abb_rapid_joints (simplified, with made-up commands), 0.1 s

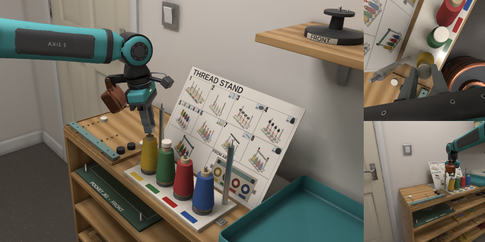R joints 31 -7 107 -8 71 -139, 518 -311 164, 6 -19 -98, -94 -34 1, 27. Camera -222 -841 648, 77 44 -46, 52 -86 4
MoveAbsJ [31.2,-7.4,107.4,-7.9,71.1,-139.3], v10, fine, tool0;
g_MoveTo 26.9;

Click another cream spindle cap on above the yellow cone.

MoveAbsJ [31.2,-7.4,108.7,-7.9,69.8,-139.2], v60, fine, tool0;
g_MoveTo 16.9;
